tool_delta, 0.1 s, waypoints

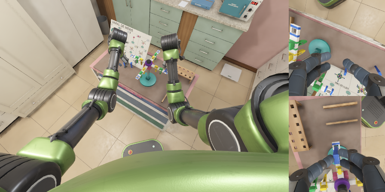R 156 631 536, -2 100 -2, -56 -3 -83, 8, tips 0 -13 144, 12 11 146, -12 12 146. L -152 664 569, 21 98 -2, -94 21 28, 23, tips 0 20 146, 12 -20 147, -12 -19 146. Base. Camera 934, 0 90 44, 100 0 0

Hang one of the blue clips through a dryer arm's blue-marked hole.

R499500507500501500492t500506498i500494498m500496499 L500500500500501501499t500501500i500501500m500500500 B500500500
